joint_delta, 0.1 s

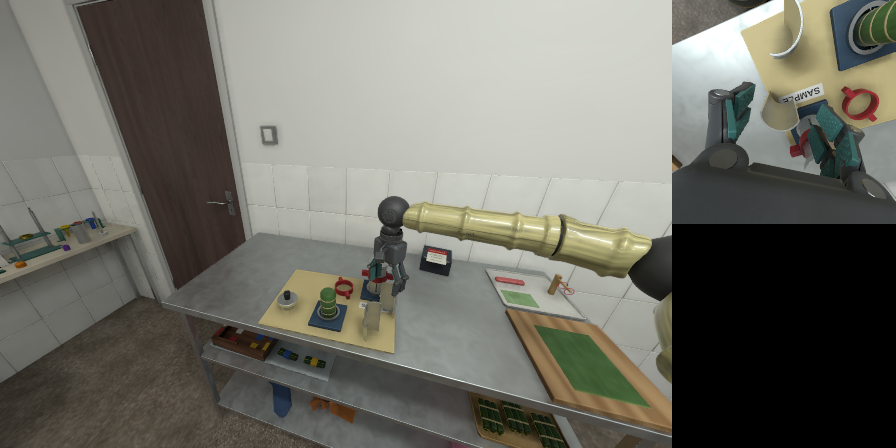R joints 108 39 80 104 104 89 -69, 720 -102 150, 0 0 -100, 73 69 0, 79. Torso joints 550. Base. Camera 142 7 594, 91 8 -40, 8 -100 0

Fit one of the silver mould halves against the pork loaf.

R499500497502495498502500 B500500500
